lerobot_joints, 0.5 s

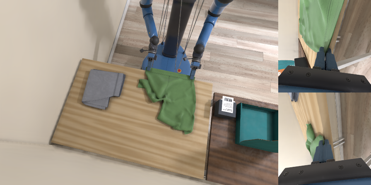R joints -25 -34 118 -42 -33 -40, 399 -155 11, 87 1 -50, -50 0 -87, 3. L joints -11 -36 119 -22 -25 116, 400 190 12, 87 0 -50, -50 0 -87, 8. Torso joints 632. Base. Camera 1038 -59 1280, -32 -9 -94, -23 97 -2
{"right_j1.pos": -25.3, "right_j2.pos": -34.0, "right_j3.pos": 117.7, "right_j4.pos": -41.7, "right_j5.pos": -33.3, "right_j6.pos": -40.3, "right_grip.pos": 4, "left_j1.pos": -10.9, "left_j2.pos": -35.8, "left_j3.pos": 118.6, "left_j4.pos": -22.5, "left_j5.pos": -24.9, "left_j6.pos": 116.2, "left_grip.pos": 9, "t1.pos": 631.9, "forward.pos": 0.0, "left.pos": 0.0, "turn_left.pos": 0.0}

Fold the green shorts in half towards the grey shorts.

{"right_j1.pos": -25.3, "right_j2.pos": -34.0, "right_j3.pos": 117.7, "right_j4.pos": -41.6, "right_j5.pos": -33.3, "right_j6.pos": -40.3, "right_grip.pos": 0, "left_j1.pos": -7.3, "left_j2.pos": -35.8, "left_j3.pos": 118.7, "left_j4.pos": -15.4, "left_j5.pos": -23.8, "left_j6.pos": 108.0, "left_grip.pos": 10, "t1.pos": 631.9, "forward.pos": 0.1, "left.pos": 0.0, "turn_left.pos": 0.0}
